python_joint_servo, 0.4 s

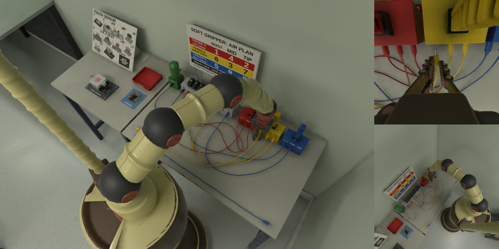R joints -1 55 29 63 0 33 -18, 710 14 905, 0 0 -100, 33 -95 0, 12. Torso joints 467. Base. Camera 109 -364 2135, 24 47 -85, 81 -57 -9
arm.servo_j([-0.018, 0.960, 0.503, 1.095, 0.003, 0.579, -0.316])
arm.gripper.move(0.012)
torso.move(0.467)
base.move(0.000, 0.000, 0.000)

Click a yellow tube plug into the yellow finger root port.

arm.servo_j([-0.020, 0.975, 0.498, 1.079, 0.002, 0.576, -0.310])
arm.gripper.move(0.000)
